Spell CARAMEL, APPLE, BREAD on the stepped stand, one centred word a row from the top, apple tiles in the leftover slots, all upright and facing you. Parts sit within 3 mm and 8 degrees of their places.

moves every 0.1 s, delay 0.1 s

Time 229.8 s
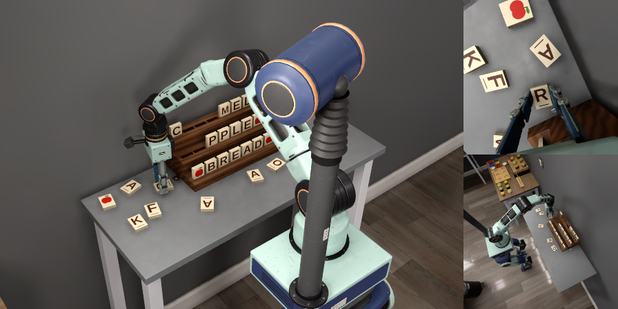C538 R445802605500600501460500592045e509681572

hold
hold
hold
R500495500
R500490500500500499500
R500484500503500494500
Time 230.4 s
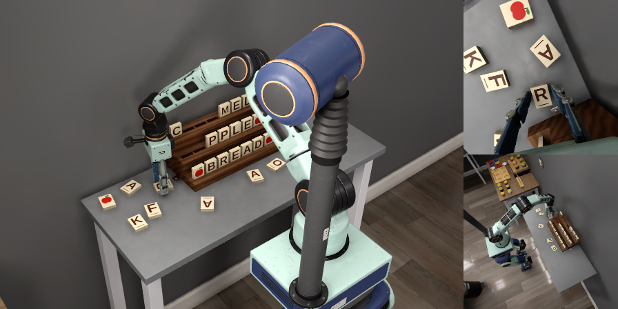C538 R445800605500600501460500592053e509681572

R498480499506500487500
R496479498509500480500
R497482498511500474500
R497488499512500472500
R496494499512500472500
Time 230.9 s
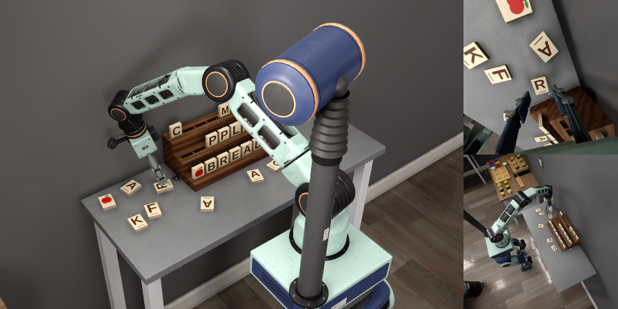C538 R444791604527596512460500592053e496685563

R497502498511500476500
R498509498509500480500
R500512499506500488500
R501512500503499495500
R501507501
